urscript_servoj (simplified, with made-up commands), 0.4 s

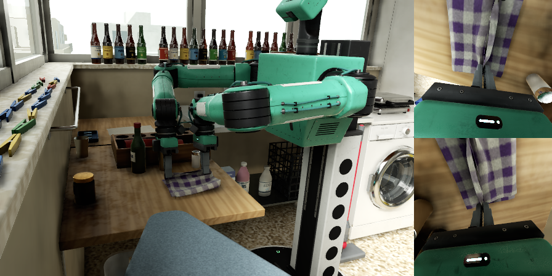R joints 89 25 -100 101 -92 70 79, 551 -13 40, 1 17 -98, 5 98 17, 4. L joints 89 13 -102 113 86 -89 98, 422 -7 39, 1 17 -99, -5 -98 -17, 5. Torso joints 591. Camera 827 925 450, -38 -88 -28, -92 39 3
right: servoj([1.5482, 0.4304, -1.7457, 1.7628, -1.6006, 1.2208, 1.3841])
right: rq_move(245)
left: servoj([1.5619, 0.2189, -1.7788, 1.9708, 1.4990, -1.5512, 1.7107])
left: rq_move(244)
set_torso([0.591])

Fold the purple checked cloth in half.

right: servoj([1.5349, 0.4528, -1.7549, 1.7726, -1.6169, 1.2080, 1.3742])
right: rq_move(244)
left: servoj([1.5440, 0.1817, -1.7847, 1.9398, 1.4885, -1.5464, 1.7194])
left: rq_move(242)
